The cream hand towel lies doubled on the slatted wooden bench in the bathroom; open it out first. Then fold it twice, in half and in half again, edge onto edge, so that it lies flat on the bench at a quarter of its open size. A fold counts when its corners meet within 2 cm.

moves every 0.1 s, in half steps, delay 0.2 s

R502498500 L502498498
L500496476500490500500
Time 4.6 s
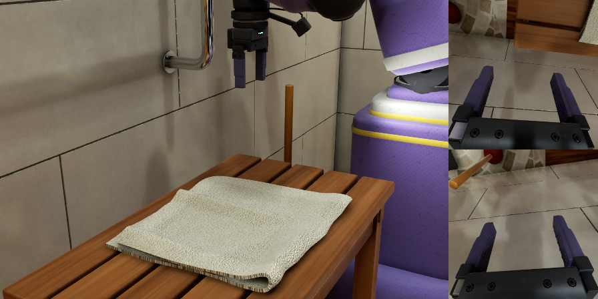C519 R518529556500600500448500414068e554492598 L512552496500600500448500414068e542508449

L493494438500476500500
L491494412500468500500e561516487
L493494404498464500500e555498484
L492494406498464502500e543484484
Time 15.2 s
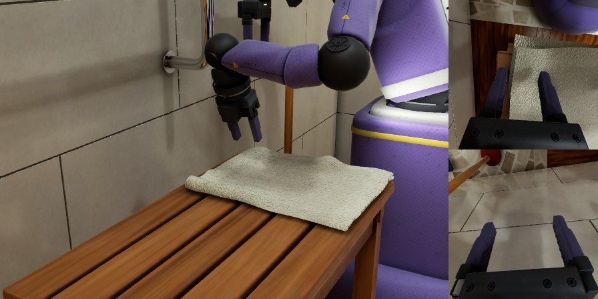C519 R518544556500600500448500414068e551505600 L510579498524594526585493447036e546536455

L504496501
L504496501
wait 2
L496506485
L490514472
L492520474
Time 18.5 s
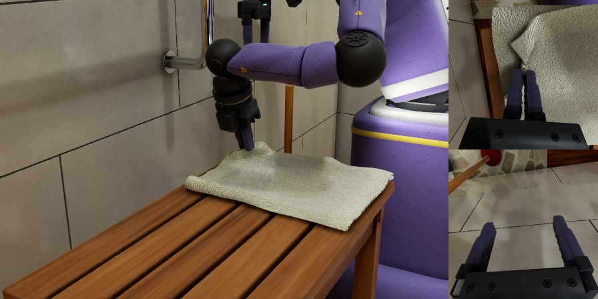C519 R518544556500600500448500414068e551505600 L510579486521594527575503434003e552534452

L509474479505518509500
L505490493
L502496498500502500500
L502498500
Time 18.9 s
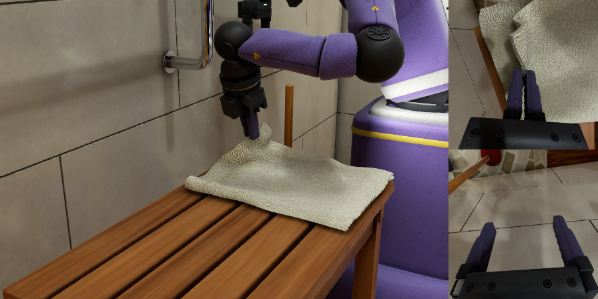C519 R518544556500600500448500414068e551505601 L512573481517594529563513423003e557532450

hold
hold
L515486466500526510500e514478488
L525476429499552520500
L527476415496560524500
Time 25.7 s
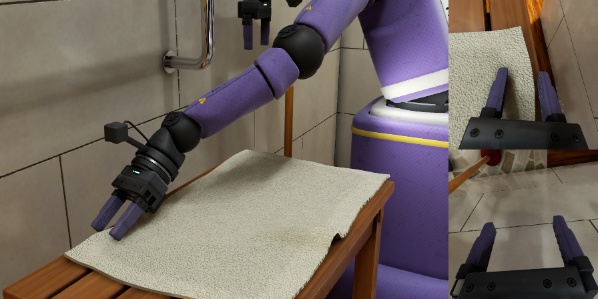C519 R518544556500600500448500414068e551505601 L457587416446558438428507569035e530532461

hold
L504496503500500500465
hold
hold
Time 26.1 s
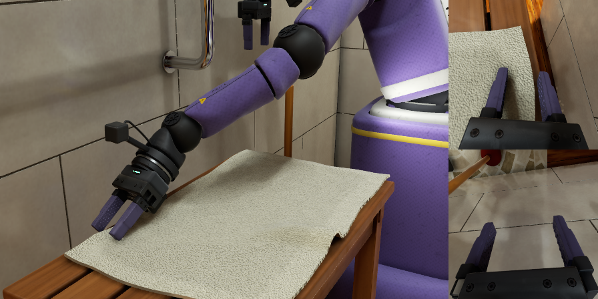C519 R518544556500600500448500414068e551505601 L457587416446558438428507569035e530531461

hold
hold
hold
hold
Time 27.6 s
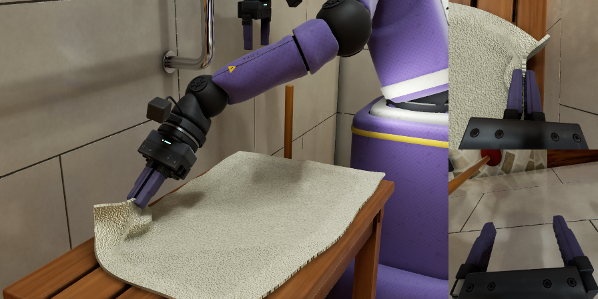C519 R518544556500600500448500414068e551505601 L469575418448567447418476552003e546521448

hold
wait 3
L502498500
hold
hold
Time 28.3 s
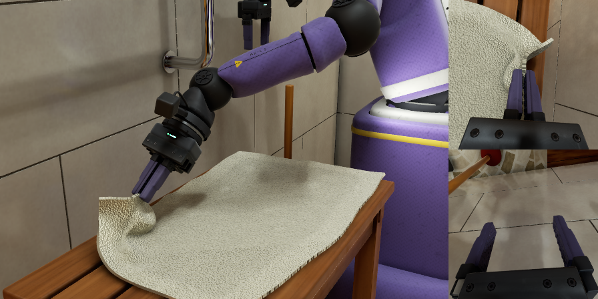C519 R518544556500600500448500414068e551505601 L470574418448568448417474549003e547521447

hold
L529488507516480500500
L555478513533460499500
L564474516537452498500
L562474516535448497500
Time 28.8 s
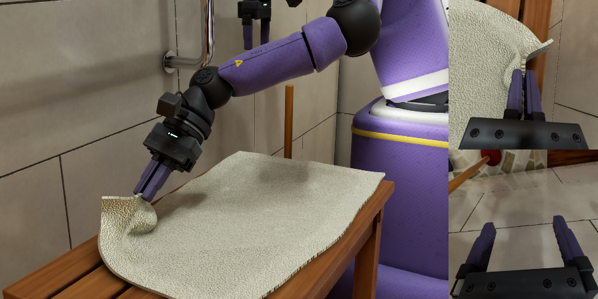C519 R518544556500600500448500414068e551505601 L472574418451570448414472543003e549521447

L563476514531446497500
L559478513527448494500
L539484510517466495500
hold
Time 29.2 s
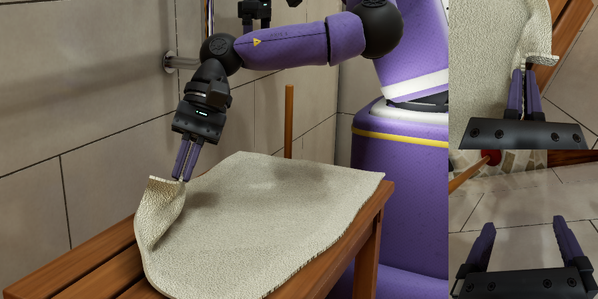C519 R518544556500600500448500414068e551505601 L486569421471584453405467501003e556522446

L504498501502498500500
hold
hold
hold
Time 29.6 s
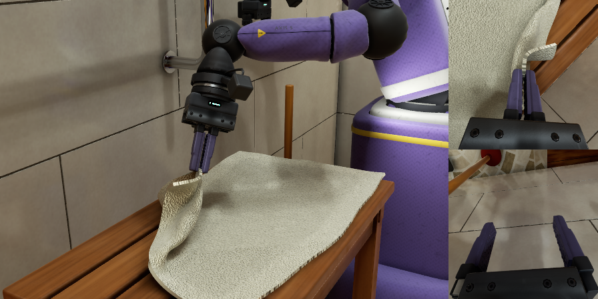C519 R518544556500600500448500414068e551505601 L490567422479588456406470485003e557522446

hold
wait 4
L526498504498474490500
L551498510493448477500
L558498515492440474500
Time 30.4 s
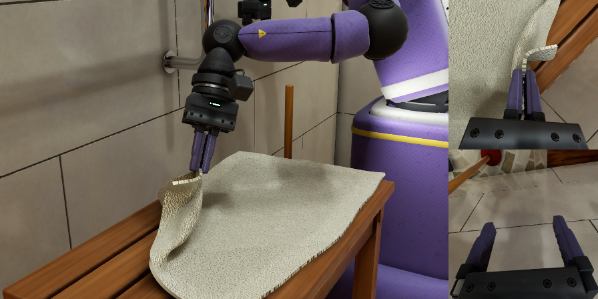C519 R518544556500600500448500414068e551505601 L491567422481588456406471482003e557522446

L557498521492438476500
L557498527493436479500
L556498533495434483500e465484503
L552498542498434490500e470474499
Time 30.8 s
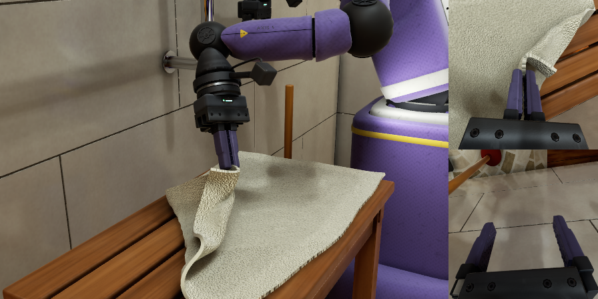C519 R518544556500600500448500414068e551505601 L503567426518585451419484444003e552521447

L547500552501432494500e478472499
L541502561507432495500e482474499
L536504566513434494500e480480501
L533506572516434490500e479486503
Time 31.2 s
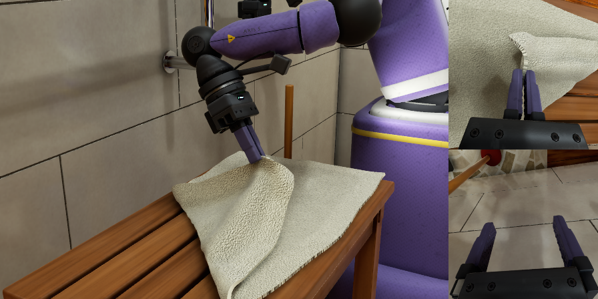C519 R518544556500600500448500414068e551505601 L513568436545583466454488412003e547517446

L529506575516434486500e485492504
L525506575515436484500e481500505
L519504576513436482500
L503502583509434481500
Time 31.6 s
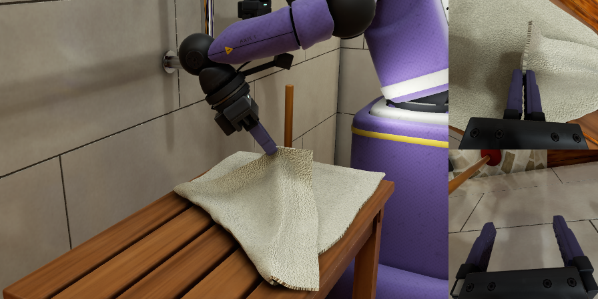C519 R518544556500600500448500414068e551505601 L519569451560580500500500400003e545514446

L488502589507434481500
L471502593507434483500
L455504594508434485500
L442508588511438492500
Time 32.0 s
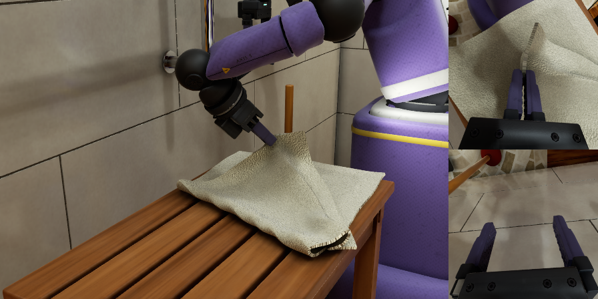C519 R518544556500600500448500414068e551505601 L518571469563570534546502411003e541516448

L433512577512444498500
L450508547508462501500
L479500517
L499496504
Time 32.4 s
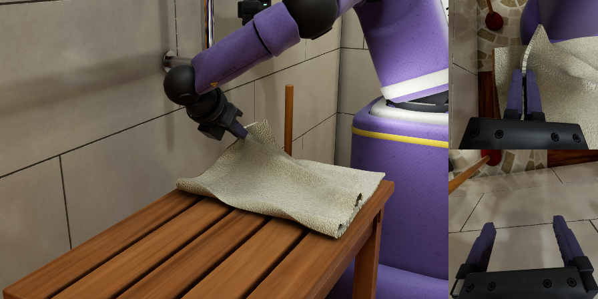C519 R518544556500600500448500414068e551505601 L506573487547562562578504437003e532515452

hold
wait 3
L508494499
hold
L508494501
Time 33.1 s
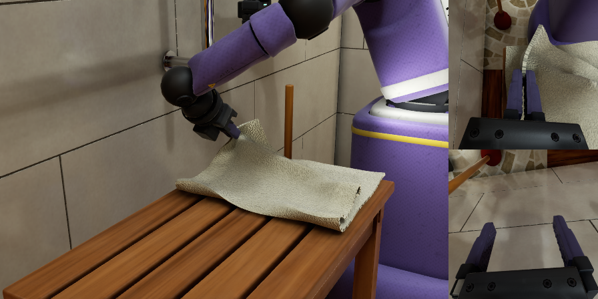C519 R518544556500600500448500414068e551505601 L504574488545562564580505440003e531515453

hold
hold
hold
L506516499500494500500
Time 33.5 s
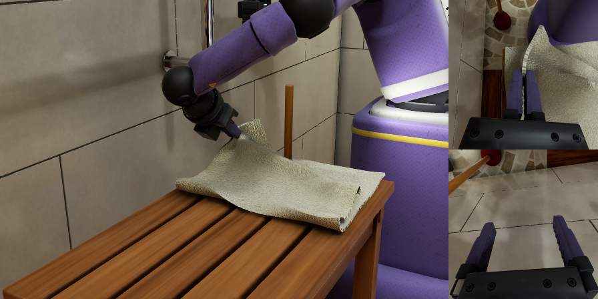C519 R518544556500600500448500414068e551505601 L504574488545562564580505440003e531515452

L504534499500492500500
L502540500500492500500
L504538503498492500500
L504524501498494500500
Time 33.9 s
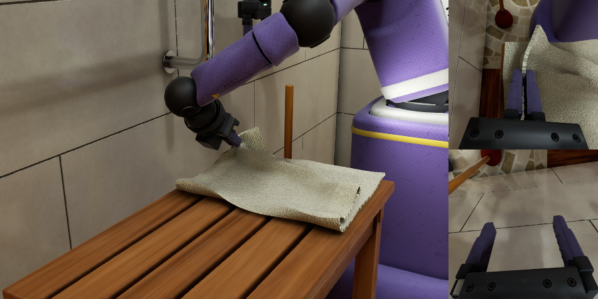C519 R518544556500600500448500414068e551505601 L504579488543562566582505443003e532518453

hold
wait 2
L506498501500500500531
hold
hold
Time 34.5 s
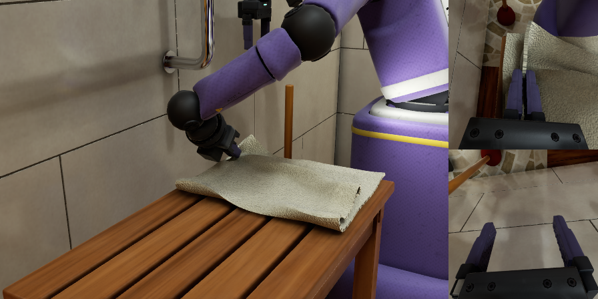C519 R518544556500600500448500414068e551505601 L504583488541562567584504445003e533524455

L504498501
hold
hold
hold
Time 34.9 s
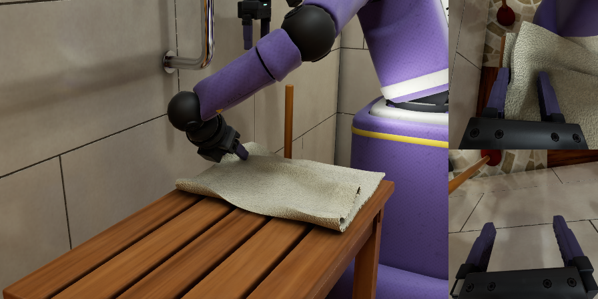C519 R518544556500600500448500414068e551505601 L504584488541562567584504445034e533524455

hold
L503486492498498502500
L502468476493498505500
L503456466491500505500
L505454468489500504500e506460485
L518466472485500508500e542494476
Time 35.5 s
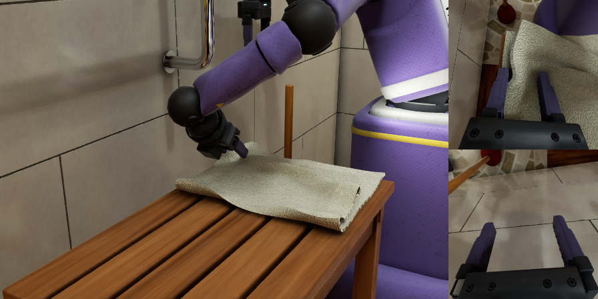C519 R518544556500600500448500414068e551505601 L504581486539564566584504446034e533519453

L532478464478498513500e571510471
L537482459472498514500e575512475
L537486459470496514500e570508482
L548490451462496520500e583508487
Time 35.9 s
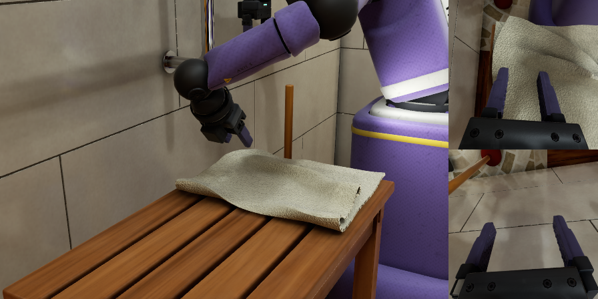C519 R518544556500600500448500414068e551505601 L506574478535574558584503446034e542515448

L569490436453498527500e614512493
L580494425449498531500e632518508
L582500426450498533500e635524529
L584506428455498531500e632524549
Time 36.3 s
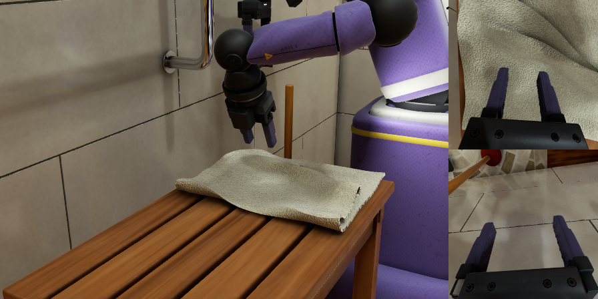C519 R518544556500600500448500414068e551505601 L517572467520592534585501448034e563517445

L584512430457500532500e629524571
L585516434461500530500e615536595
L586522440467500527500e601530607
L565520461477500519500
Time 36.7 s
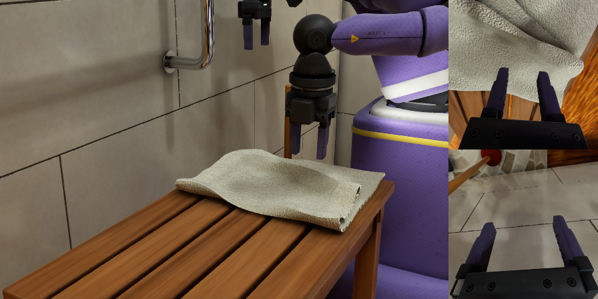C519 R518544556500600500448500414068e551505601 L535573450495600499586504448034e593522455

L528510486
hold
L502502502500500500500
hold
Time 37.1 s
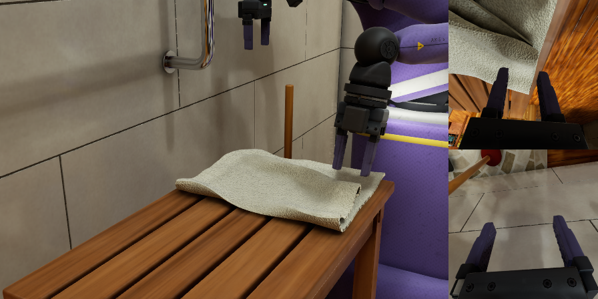C519 R518544556500600500448500414068e551505600 L548576441481597482585507448034e608525471

L502500502500500500497
L500500510506482501500
L499502520514458502500
L498502528520444503500
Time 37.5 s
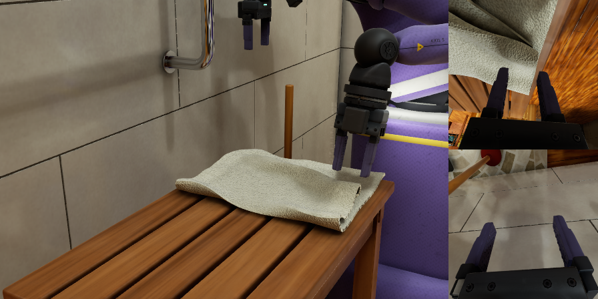C519 R518544556500600500448500414068e551505600 L548576442481597482585507448034e608525472

L497502530520440501500
L497502530518440499500
L495502530516442498500
L495502530516442498500
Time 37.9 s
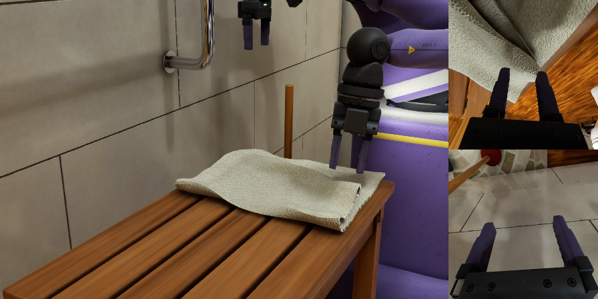C519 R518544556500600500448500414068e551505600 L547577447486598488598512484031e606531473

L497504530516440498500
L499502520510458498500
L501500508504484499500
hold
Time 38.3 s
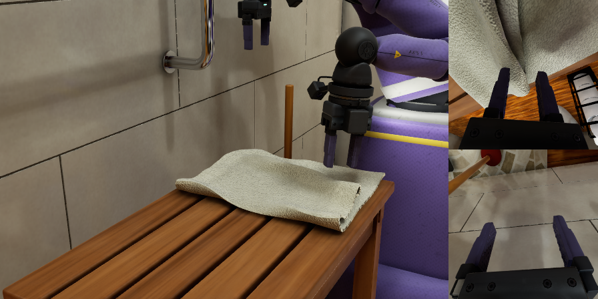C519 R518544556500600500448500414068e551505600 L546577454491599495595510530031e603537474

L502498500500500500500
hold
hold
L509510507500490500500
L517526519500478500500
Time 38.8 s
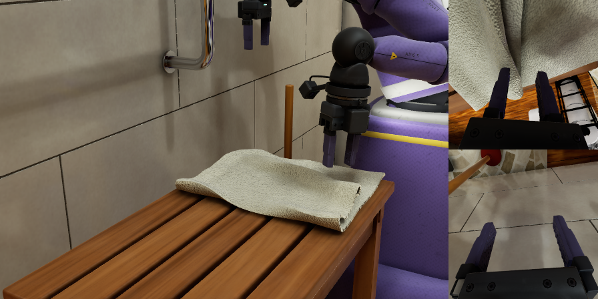C519 R518544556500600500448500414068e551505600 L546578455492600497592508537031e602538475

L516532517500480500500
L507530507
L498524498
L489514492
